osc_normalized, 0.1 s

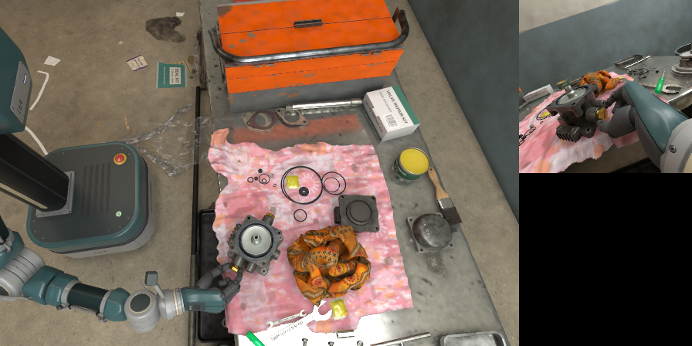R 516 -402 34, 65 61 -45, 75 -61 27, 12, tips 13 28 125, 16 66 126, 7 44 76, -10 41 67, -21 40 60. Camera 553 -514 862, 8 40 -91, 99 -15 2

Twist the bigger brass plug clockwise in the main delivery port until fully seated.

[0.000, 0.000, 0.000, 0.000, 0.000, 0.000, 0.67, 0.004, -0.020, 0.000, 0.004, 0.019, 0.006, 0.000, 0.000, 0.000, 0.000, 0.000, 0.000, 0.000, 0.000, 0.000]
